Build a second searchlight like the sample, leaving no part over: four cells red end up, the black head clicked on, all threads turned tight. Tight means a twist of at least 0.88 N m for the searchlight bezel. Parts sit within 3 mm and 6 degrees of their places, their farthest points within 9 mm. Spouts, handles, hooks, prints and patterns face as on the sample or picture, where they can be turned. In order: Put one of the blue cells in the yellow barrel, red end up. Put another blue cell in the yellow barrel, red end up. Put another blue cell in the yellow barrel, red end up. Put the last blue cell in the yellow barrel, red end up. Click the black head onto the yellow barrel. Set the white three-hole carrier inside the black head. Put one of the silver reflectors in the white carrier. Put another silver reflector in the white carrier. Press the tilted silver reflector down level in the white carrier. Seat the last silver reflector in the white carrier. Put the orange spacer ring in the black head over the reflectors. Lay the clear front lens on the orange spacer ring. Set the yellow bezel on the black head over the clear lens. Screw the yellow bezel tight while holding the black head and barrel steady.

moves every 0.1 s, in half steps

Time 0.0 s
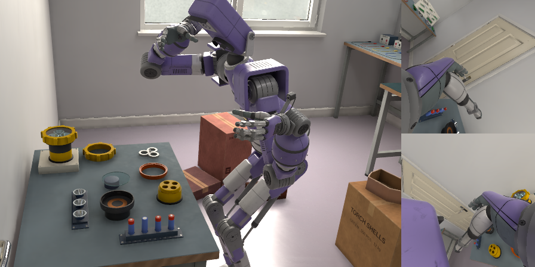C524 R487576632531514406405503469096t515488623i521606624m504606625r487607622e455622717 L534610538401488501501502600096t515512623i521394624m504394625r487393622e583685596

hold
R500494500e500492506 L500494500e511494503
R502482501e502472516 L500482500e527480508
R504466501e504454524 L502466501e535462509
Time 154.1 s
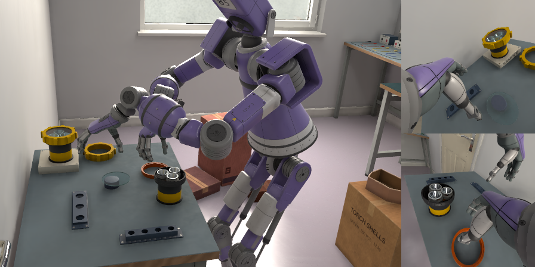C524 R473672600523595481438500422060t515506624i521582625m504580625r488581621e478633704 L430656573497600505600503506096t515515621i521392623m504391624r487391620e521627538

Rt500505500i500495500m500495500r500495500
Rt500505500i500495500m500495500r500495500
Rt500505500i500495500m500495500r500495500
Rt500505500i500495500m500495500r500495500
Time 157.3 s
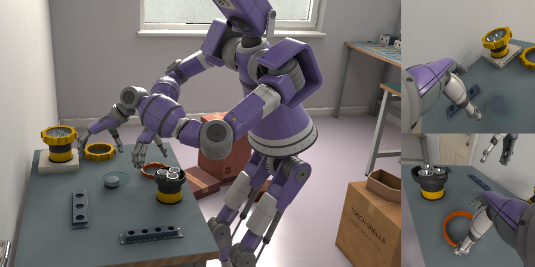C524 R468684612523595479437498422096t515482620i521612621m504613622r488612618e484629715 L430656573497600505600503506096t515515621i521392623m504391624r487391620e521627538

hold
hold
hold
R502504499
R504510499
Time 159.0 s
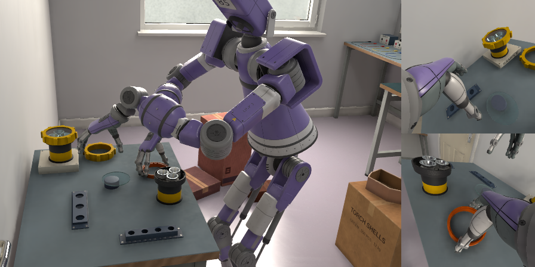C524 R471692611523595479437498422096t515486622i521605624m504604625r488602621e487633713 L430656573497600505600503506096t515515621i521392623m504391624r487391620e521627538

Rt500508502i500498500
Rt500515504i500497501m500499501
hold
Rt500516505i500494502m500493501r500497500
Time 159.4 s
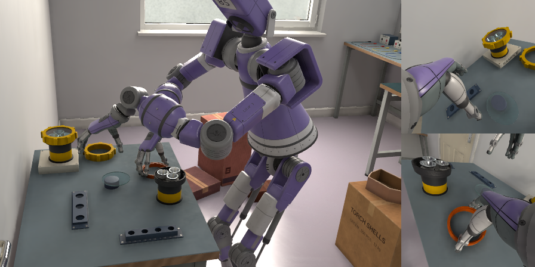C524 R471692611523595479437498422096t516488623i521605624m504605625r488601621e486633713 L430656573497600505600503506096t515515621i521392623m504391624r487391620e521627538

Ri499492502m500492500r500496500
hold
hold
Rt497515503i500493502
R500500500
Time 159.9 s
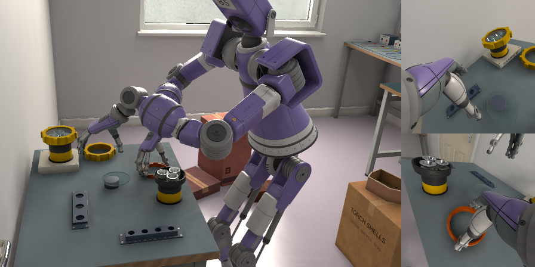C524 R471692611523595479437498422096t516488623i521604625m504603625r488599621e486633713 L430656573497600505600503506096t515515621i521392623m504391624r487391620e521627538

R500498500
R499494498
R499488498
R500484500
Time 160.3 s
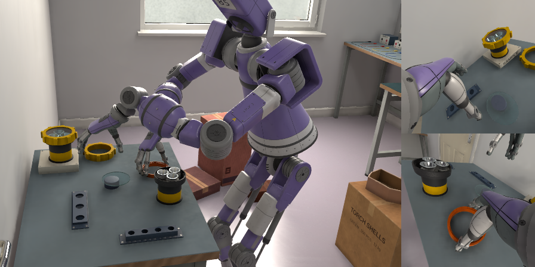C524 R471691610523595479437498422096t515488623i521604625m504604625r488599621e486633713 L430656573497600505600503506096t515515621i521392623m504391624r487391620e521627538

R500484500
R500484500
R500488500
R498492501
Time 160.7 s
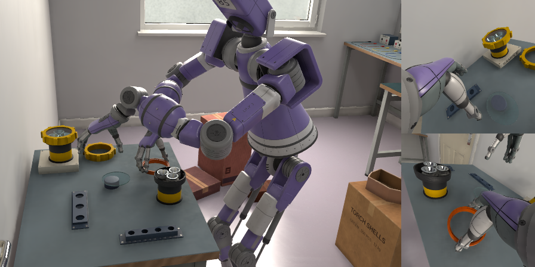C524 R471687610523595479437498422096t515488623i521604625m504604625r488599621e486632714 L429656573497600505600503506096t515515621i521392623m504391624r487391620e521627538

hold
hold
hold
R502494499
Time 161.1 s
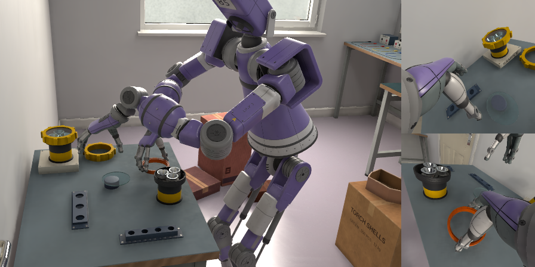C524 R471687610523595479437498422096t515488623i521604625m504604625r488599621e486631714 L430656573497600505600503506096t515515621i521392623m504391624r487391620e521627538

R501484496
R501464487t500514504i499494502m501494501r500497501
R503448479
R503436464
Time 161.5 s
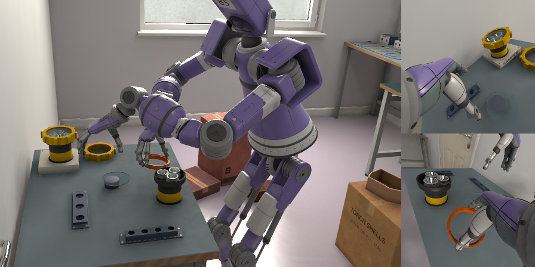C524 R471679607522595479437498422090t515496625i521600626m505600626r488598622e484631712 L430656573497600505600503506096t515515621i521392623m504391624r487391620e521627538

R503432448t500514503i500493502m500494500r500498500e465506453
R510436433t501506501i500496501m499498500e462514433
R517446430t500492498i501504499r500499500
R513470453t500494498i500503499m500495500r500495500
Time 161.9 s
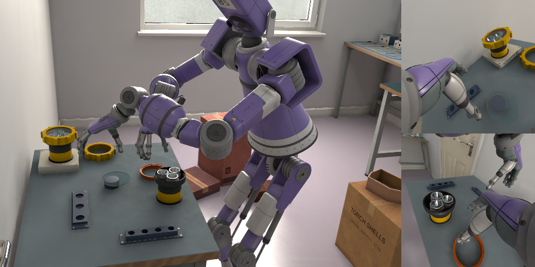C524 R474666594523595479437498422083t515500626i521598627m504597626r488596622e477634700 L429656573497600505600503506096t515515621i521392623m504391624r487391620e521627538

R506490484
Rt500500499i500499499r500496500
R500500500t500502499i500497499m500495499r500495500
Rt500503500m500495500
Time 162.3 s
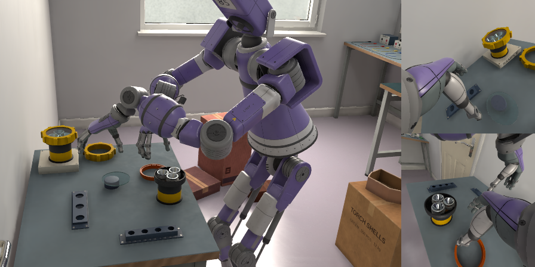C524 R474666593523595479437498422080t515499624i521597625m504590625r488590622e476635697 L430656573497600505600503506096t515515621i521392623m504391624r487391620e521627538

R500500500t500504500i500496500m500495500r500495500
Rt500505500i500495500m500495500r500495500
Ri500494500m500495500r500495500
Rt500504500i500495500m500495500r500495500
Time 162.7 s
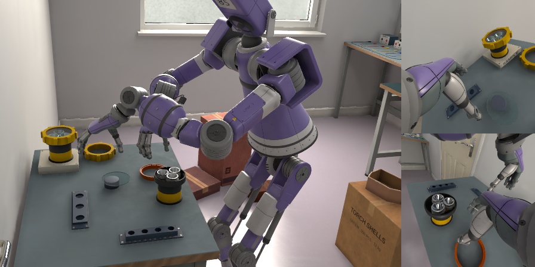C524 R474666593523595479437498422070t515504624i521592625m504585625r488585622e476634697 L430656573497600505600503506096t515515621i521392623m504391624r487391620e521627538

Rt500504500i500495500m500495500r500495500
Rt500504500i500495500m500495500r500495500
Rt500504500i500495500m500495500r500495500
Rt500504500i500495500m500495500r500495500
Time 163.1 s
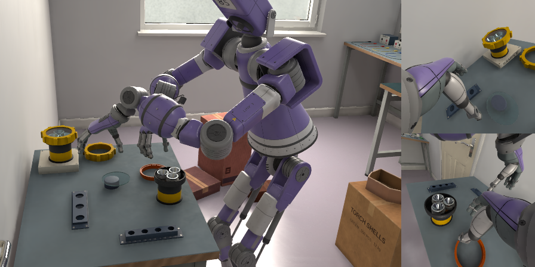C524 R474666593523595479437498422059t515508624i521585625m504578625r488578622e476634697 L430656573497600505600503506096t515515621i521392623m504391624r487391620e521627538

Rt500505500i500495500m500495500r500495500
Ri500495500m500495500r500495500
Rt500505500i500495500m500495500r500495500
Rt500505500i500495500m500495500r500495500
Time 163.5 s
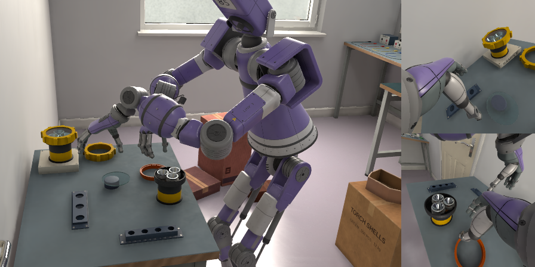C524 R474666593523595479437498422047t515514624i521579625m504572625r488572622e476634697 L430656573497600505600503506096t515515621i521392623m504391624r487391620e521627538

Rt500505500i500495500m500495500r500495500
Rt500505500i500495500m500495500r500495500
Rt500505500i500495500m500495500r500495500
Rt500505500i500495500m500495500r500495500
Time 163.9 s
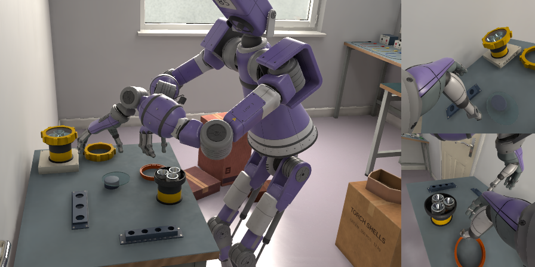C524 R474666593523595479437498422037t515519625i520574625m504567625r488567622e476634697 L430656573497600505600503506096t515515621i521392623m504391624r487391620e521627538

Rt500505500i501495500m500495500r500495500
Rt500505500i501495500m500495500r500495500
Rt500505500i500495500m500495500r500495500
Rt500505500i500495500m500495500r500495500
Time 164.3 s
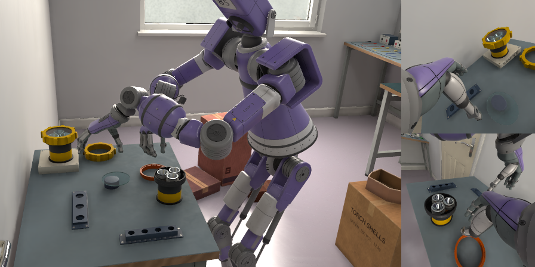C524 R474666593523595479437498422024t515525625i521567625m504560625r488560622e476634697 L430656573497600505600503506096t515515621i521392623m504391624r487391620e521627538

Rt500506500i500495500m500495500r500495500
Rt500506500i500495500m500495500r500495500
Rt500506500i500495500m500495500r500494500
Rt500506500i500495500m500495500r500495500
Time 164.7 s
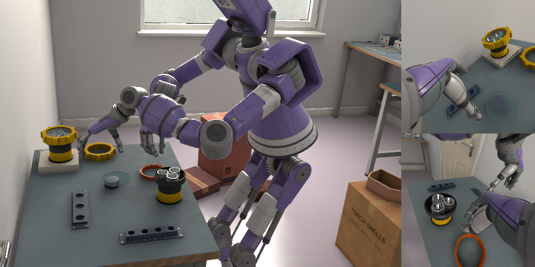C524 R474666593523595479437498422011t515532625i521561625m504554626r488553622e476634697 L430656573497600505600503506096t515515621i521392623m504391624r487391620e521627538

Rt500506500i500495500m500496500
Rt500506500i500495500
Rm500501500r500502500
R499506504t499494500i500505500m500512500r500512500
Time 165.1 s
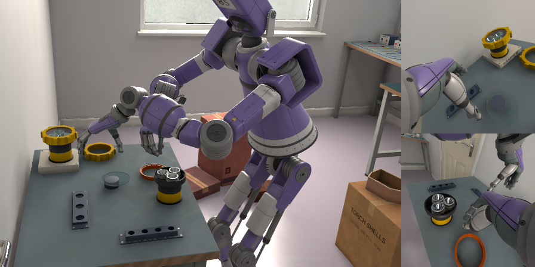C524 R474666593523595479437498422001t516538625i521556626m504552625r488552622e476634697 L430656573497600505600503506096t515515621i521392623m504391624r487391620e521627538

R495514512t499487500i500512500m500517500r500518500
R488532526t500482500i500518500m500520500r500520500
R482550542502500499500t500481500i500519500m500516500r500518500
R481562553t500481500i500519500m500518500r500518500
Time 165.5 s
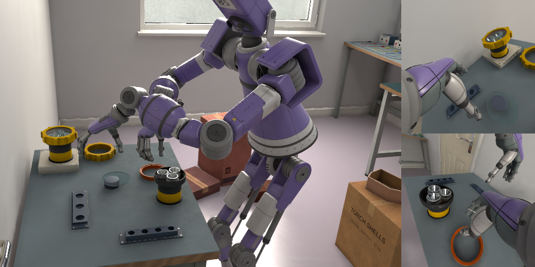C524 R472672598523595479437498422036t515521625i521573626m504572625r488573622e479634703 L430656573497600505600503506096t515515621i521392623m504391624r487391620e521627538

R479564555t500481500i500518500m500519500r500518500
R481556546t500482500i500518500m500520500r500518500
R487536530t500482499i500518499m500519499r500516499
R493520514501500498500t500482498i500517498m500518499r500516499
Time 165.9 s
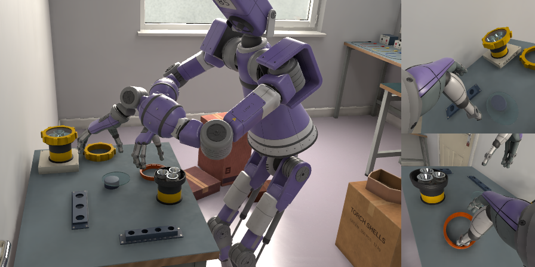C524 R468684608523595480437499422088t515496625i521599625m504598625r488597622e483631711 L430656573497600505600503506096t515515621i521392623m504391624r487391620e521627538

Rt500482494i500517494m500518496r500519496
R500500500500500500500t500486494i500512494m500514495r500515495
Rm500508496
Ri500504497r500504498
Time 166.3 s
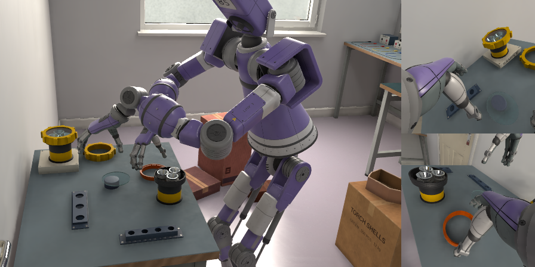C524 R468684609524595480437499422096t515480619i521613620m504614621r488614617e483631711 L430656573497600505600503506096t515515621i521392623m504391624r487391620e521627538

Ri500502499
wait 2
R502504499
R503510497
R507520496
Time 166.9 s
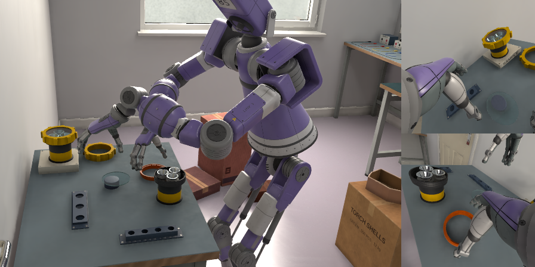C524 R468685608524595480437499422096t515479618i521614620m504614621r488615617e483632711 L430656573497600505600503506096t515515621i521392623m504391624r487391620e521627538

R509526496
R509528496
R507526494t500503502i500496502m500498502r500496502
R505518497500498500500t500505503i500494504m500495503r500494503
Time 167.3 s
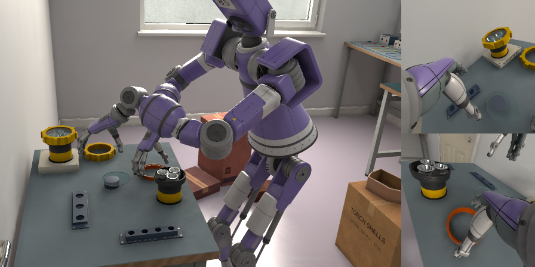C524 R470690607524595480437499422096t515479618i521614620m504614621r488615617e485635710 L430656573497600505600503506096t515515621i521392623m504391624r487391620e521627538

R502510499t500506503
R500504500t500505503i500494503m500494503r500495503
Rt500504502i500493502m500495502r500496502
Rt500504502i500494502m500495502r500496502
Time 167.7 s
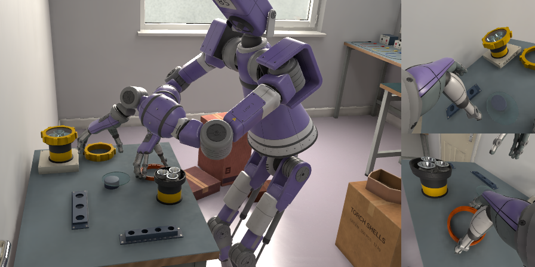C524 R470692607524595480438499422096t515485622i521606624m504608625r488608621e485635709 L430656573497600505600503506096t515515621i521392623m504391624r487391620e521627538

Rt500506502m500495501r500495501
Rt500501500i500503499m500495500r500495500
Rm500495500r500496500
Rt500507502i500492502m500499500r500494500
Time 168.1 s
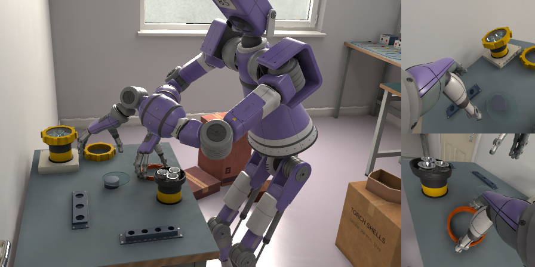C524 R470692607524595480438499422096t515486622i521606624m504603625r488602622e485635709 L430656573497600505600503506096t515515621i521392623m504391624r487391620e521627538

Rt500520505i499486504m500497501
Rt501531505i499480504m500494501
Rt500531505m500492501r500497500
Rt500529504m500491501r500496501
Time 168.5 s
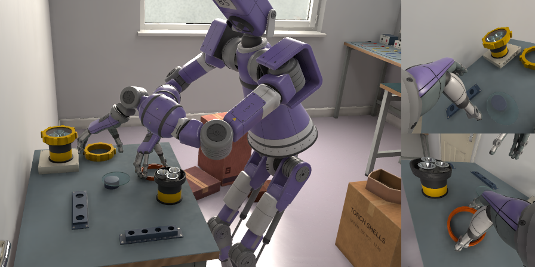C524 R470691607524595480438499422096t516489623i521603625m504603626r487599622e485635709 L430656573497600505600503506096t515515621i521392623m504391624r487391620e521627538

R500502500i499482503r500495501
Rt499529504
Rr501496500
R500496500
R501486498
R503472495
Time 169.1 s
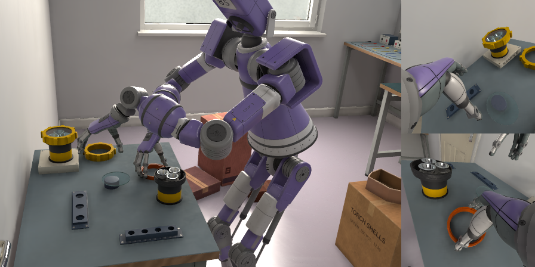C524 R470690607524595480438499422096t516490624i521601625m504602626r488598622e485635709 L430656573497600505600503506096t515515621i521392623m504391624r487391620e521627538

R504460491t497528504r501495501
R506448484t501525502i499483501m500492500r500496500
R507444480
R510444475e478494481
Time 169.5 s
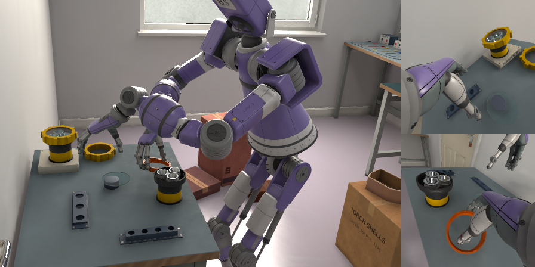C524 R471680604524595480438499422064t515512627i521586627m504595626r488594622e482634708 L430656573497600505600503506096t515515621i521392623m504391624r487391620e521627538

R511446470t501514499i500492499m500495500r500497500
R511450464t500508497i500494498m500495499r500496500
R510462466t499477497i501508498m500496499r500496500
R506482482t499479498i501505499m500495499r499495500
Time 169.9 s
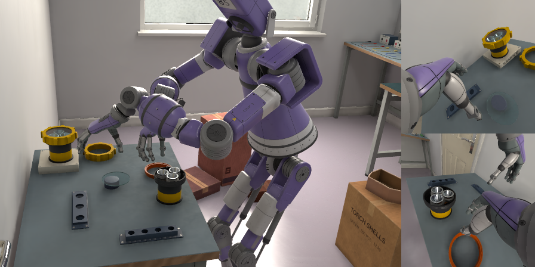C524 R474670597524595480438499422046t516523626i520579626m504588625r488589622e478634701 L430656573497600505600503506096t515515621i521392623m504391624r487391620e521627538

Rt499487499i501499500m500495500r499495500
Rt500498499i500495500m500495500r500495500
Rt500502499i500495500m500495500r500495500
Rt500503500i500495500m500495500r500495500
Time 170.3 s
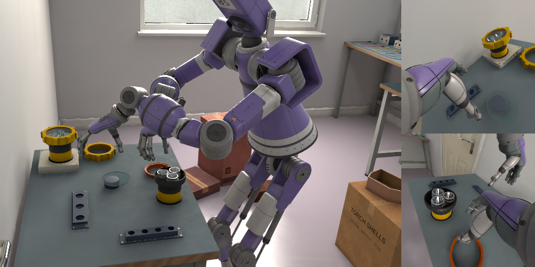C524 R474670597524595480438499422059t515508625i521579625m504584625r487584622e478634701 L429656573497600505600503506096t515515621i521392623m504391624r487391620e521627538

Rt500504500i500495500m500495500r500495500
Rt500505500i500495500m500495500r500495500
Rt500504500i500495500m500495500r500495500
Rt500504500i500495500m500495500r500495500
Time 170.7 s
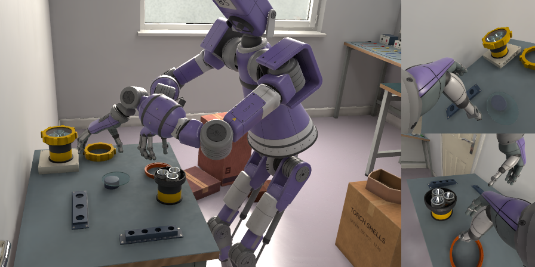C524 R474670597524595480438499422049t515512625i521574625m504577625r487578622e478634701 L430656573497600505600503506096t515515621i521392623m504391624r487391620e521627538

Rt500496500i500512500m500509500r500508500
Rt500490500i500519500m500516500r500515500
Rt500484500i500524500m500521500r500519500
Rt500482500i500520500m500519500r500519500
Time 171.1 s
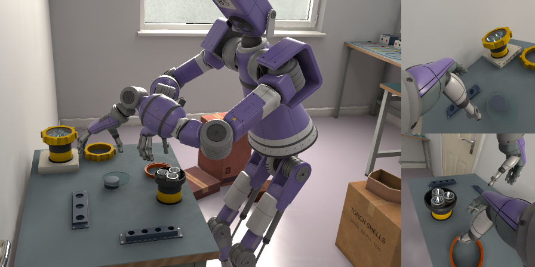C524 R474670597524595480438499422064t515507625i521586626m504586625r487587622e478634701 L430656573497600505600503506096t515515621i521392623m504391624r487391620e521627538

Rt500482498i500518498m500518500r500518499
Rt500482494i500517494m500518496r500519496
Rt500486494i500512494m500513495r500514495
Ri500509495
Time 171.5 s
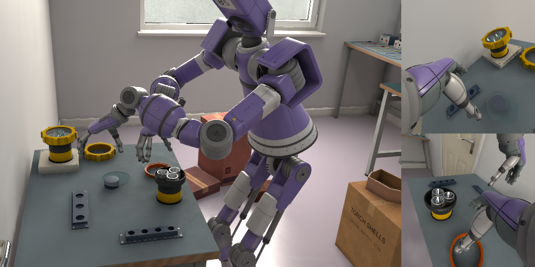C524 R474670597524595480438499422096t515483621i521609623m504611623r487612619e478634701 L430656573497600505600503506096t515515621i521392623m504391624r487391620e521627538

Rt501497498i500508496m500503498
Rt501499499
hold
hold
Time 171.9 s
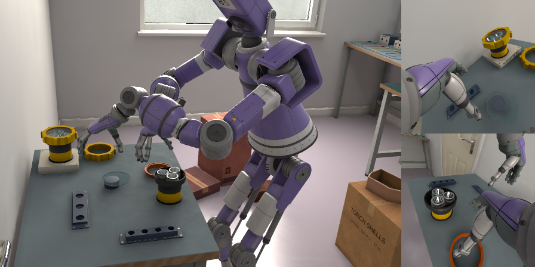C524 R474670597524595480438499422096t516480619i521613621m504614621r487615617e478634701 L430656573497600505600503506096t515515621i521392623m504391624r487391620e521627538

hold
Rt499500500
hold
R501504504500498500500t499497499i500508495m500505497r500504497
R501510510502496501500t500495497i500509493r500505496
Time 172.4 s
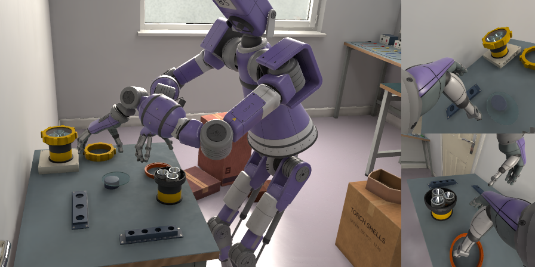C524 R474670597524595480438499421096t515479618i521613621m504615620r487616617e478634701 L430656573497600505600503506096t515515621i521392623m504391624r487391620e521627538

R498524525503492505500t500495497i500509494
R498540542504484507500t499497498
R499550554506480507500t500499499i500499499m500501499
R500552556506480509500
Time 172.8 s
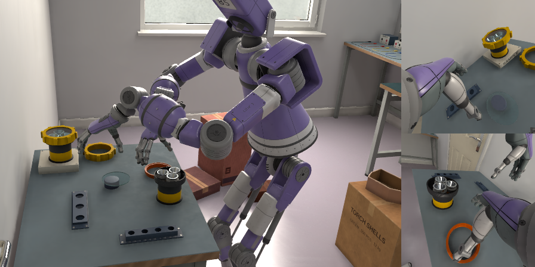C524 R474677605521597486446499416096t515474616i521621615m504619618r487620613e480631708 L430656573497600505600503506096t515515621i521392623m504391624r487391620e521627538

R500546548506482507500
R500532533505486505500
R501518518
hold
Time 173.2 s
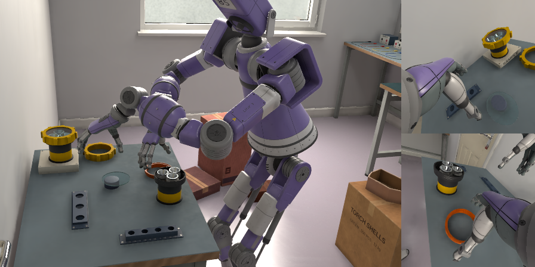C524 R473684612519598491455500411096t515475615i521619616m504620617r487620613e482628713 L430656573497600505600503506096t515515621i521392623m504391624r487391620e521627538

R501502502
hold
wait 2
R500504500
R501510498
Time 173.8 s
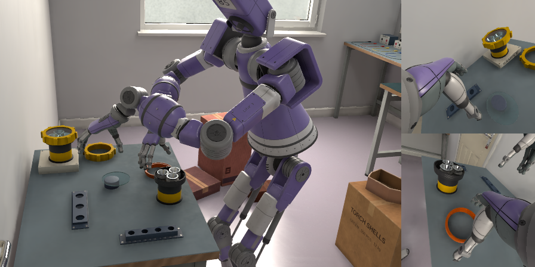C524 R474685613519598491455500411096t515475615i521619616m504620617r487620613e482628713 L430656573497600505600503506096t515515621i521392623m504391624r487391620e521627538

R505520497500498500500
R505526497
R505528497
R506526498t500502501i500499501m500497502r500497502
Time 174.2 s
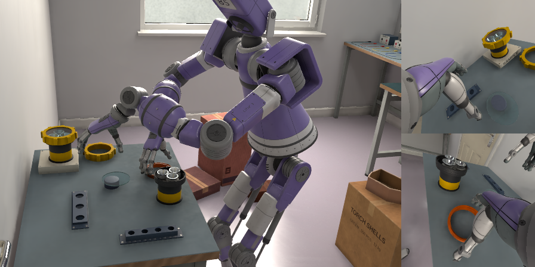C524 R475690612519598491456500410096t515475615i521619616m504620617r487620613e483631712 L430656573497600505600503506096t515515621i521392623m504391624r487391620e521627538

R504520499t500505503i500497503m500495504r500495503
R501510498i500496503r500495503
Ri500495503m500495503r500496503
Ri500494504m500494503r500496503
